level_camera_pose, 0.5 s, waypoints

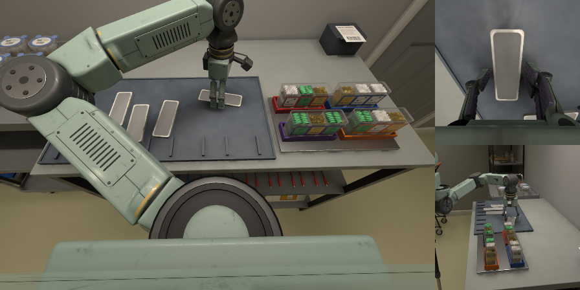R 8 408 427, -1 100 0, -22 0 -98, 67. Base. Head -1 60. Camera 433, 0 87 50, 100 0 0
R502602357499600500478500402067 B500500500 E500500

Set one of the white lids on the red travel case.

R502602357499600500478500402049
